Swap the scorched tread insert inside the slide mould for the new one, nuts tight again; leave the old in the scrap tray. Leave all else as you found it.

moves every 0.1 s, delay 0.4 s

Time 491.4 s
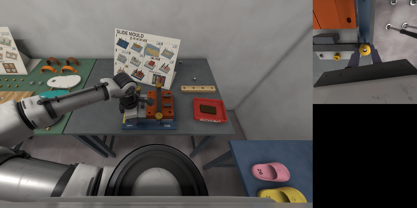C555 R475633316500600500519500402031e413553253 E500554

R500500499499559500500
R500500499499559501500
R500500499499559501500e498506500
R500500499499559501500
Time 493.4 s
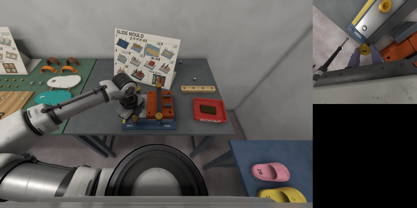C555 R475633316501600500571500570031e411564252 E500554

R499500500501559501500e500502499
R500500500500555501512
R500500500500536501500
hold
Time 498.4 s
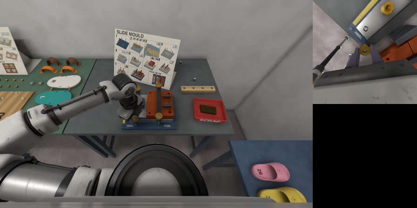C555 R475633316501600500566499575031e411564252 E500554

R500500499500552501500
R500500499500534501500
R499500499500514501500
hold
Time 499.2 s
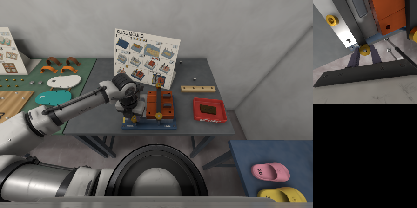C555 R475633316501600500597499476031e410566252 E500554

R499500499500501501500
hold
hold
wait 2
R500489500
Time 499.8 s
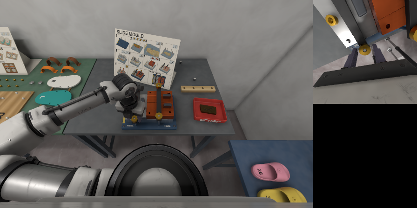C555 R475633316500600500597500475045e410566252 E500554

R501477500e502485499
R502461500500499500500e503478498
R505451500500496500540e505474500
R513448501500490500540e507470507
R523450502500483500540e510466515
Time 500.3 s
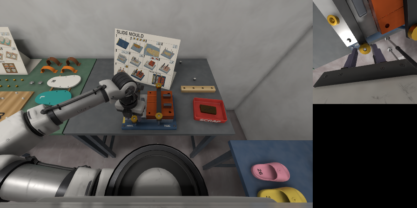C555 R475631316500600500597500475045e411565252 E500554

R532456503500475500540e514462522
R538463504500471499540e516470530
R536470504500473499534e513483532
R529477503500478499500e510494529
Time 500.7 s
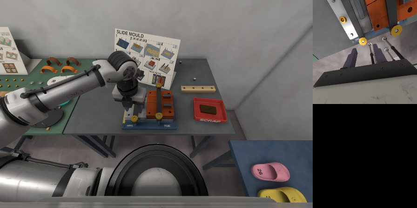C555 R480608316500600501599500488062e414550254 E500554

R520484502500484500500e507498522
R513490501500490500500e504501515
R506495500
hold
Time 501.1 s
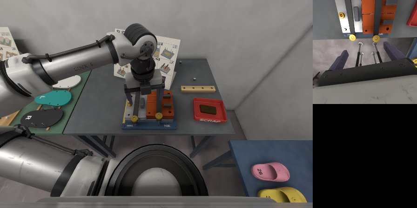C555 R494595317500600501597500525110e419542266 E500554

hold
hold
hold
hold
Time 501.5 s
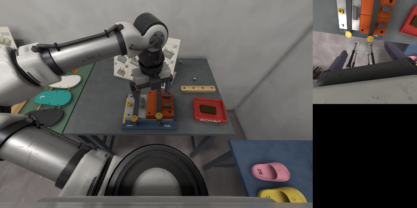C555 R497592317500600500594500534110e420541270 E500554

R499500501
hold
hold
hold
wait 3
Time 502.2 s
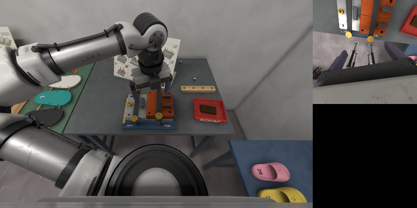C555 R497592317500600500594500534110e420542270 E500554

hold
hold
hold
hold
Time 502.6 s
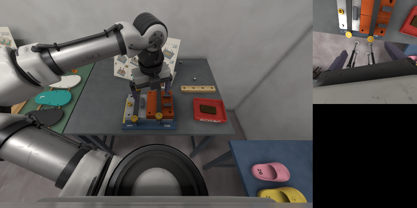C555 R497592317500600500594500534110e420542270 E500554

hold
hold
hold
hold
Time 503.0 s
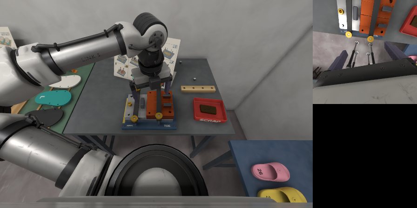C555 R497592318500600500594500534110e420542270 E500554

done
